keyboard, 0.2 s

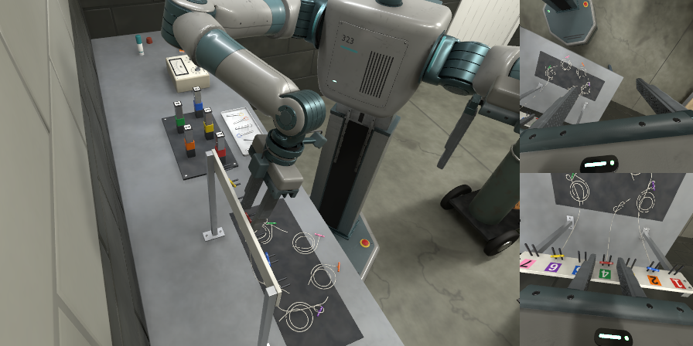R 14 611 458, -27 96 -11, 38 0 -93, 47. L 407 428 416, 0 100 0, 84 0 -54, 128. Camera 921, 4 72 69, 100 -5 0

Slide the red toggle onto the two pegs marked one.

-
